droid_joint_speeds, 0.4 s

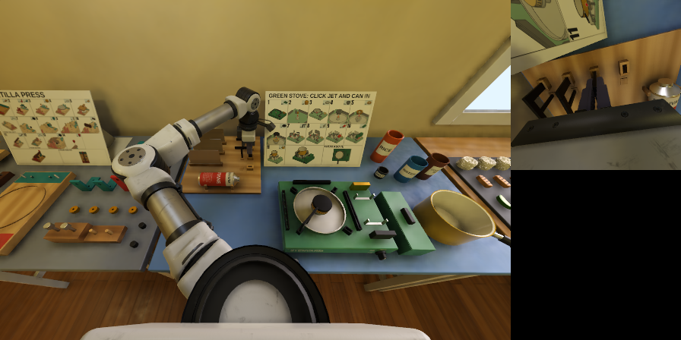R joints -50 92 87 95 88 92 45, 778 26 67, 1 0 -100, -100 0 -1, 6. Torso joints 640. Base. Head 0 50. Camera 248 0 567, 64 0 -77, 0 -100 0

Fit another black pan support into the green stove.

[0.13, 0.14, -0.12, 0.31, -0.18, 0.08, -0.84, 1.00, 0.000, 0.000, 0.000, 0.000, 0.00, 0.00]
